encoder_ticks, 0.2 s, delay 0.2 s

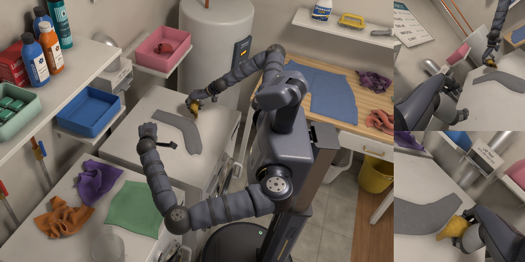R joints 48 105 -88 111 29 -10 65, 388 -534 914, 14 -1 -99, 99 -7 14, 25, tips 15 28 123, 21 68 125, 4 70 125, -12 66 122, -28 68 109. L joints 79 21 -79 87 107 -38 -31, 540 -123 1092, 6 -43 -90, -11 89 -44, 41, tips 15 -19 124, 21 -75 126, 4 -75 126, -13 -75 122, -28 -78 110. Torso joints 747. Base. Camera 334 937 2224, 1 -70 -71, -100 -8 6
2592,3248,1045,3309,2375,1939,2784,25,15,28,123,21,68,125,4,70,125,-12,66,122,-28,68,109,2950,2288,1147,3035,3264,1617,1697,41,15,-19,124,21,-75,126,4,-75,126,-13,-75,122,-28,-78,110,747,0,0,2048

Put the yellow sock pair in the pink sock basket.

2592,3248,1045,3309,2375,1939,2785,15,15,34,123,21,63,124,4,66,125,-12,61,122,-28,63,109,2950,2288,1147,3036,3264,1617,1697,41,15,-18,124,21,-75,126,4,-75,125,-13,-75,122,-28,-77,109,747,0,0,2048
